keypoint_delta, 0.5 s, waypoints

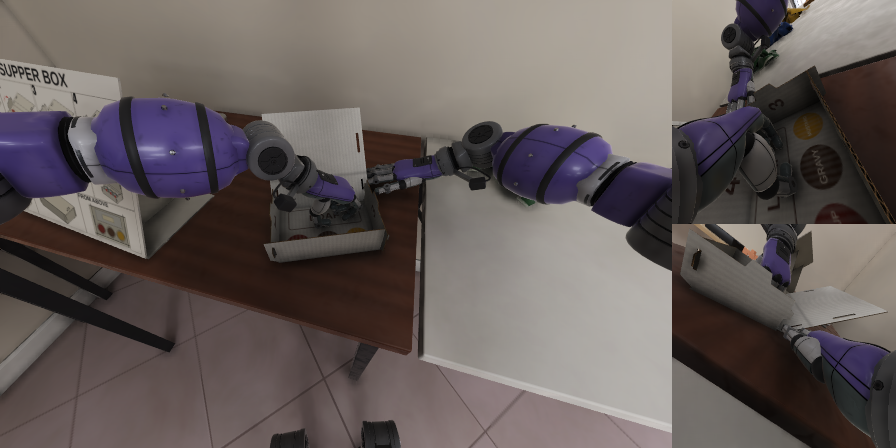R 149 406 425, -24 97 4, -95 -24 20, 29, tips 56 104 75, 27 143 97, 4 153 102, -18 145 97. L 1 378 322, 0 100 0, -93 0 -37, 13, tips 17 -26 106, 17 -66 107, 6 -44 74, -10 -40 66. Base. Head -5 50. Camera 1176, 0 77 64, 100 0 0

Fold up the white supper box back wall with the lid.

R490477506505502500494499488t500500500i502504495m500499501r500500500 L499507499496500498504500501t501501501i499495503m500500500r500500500 B500500500
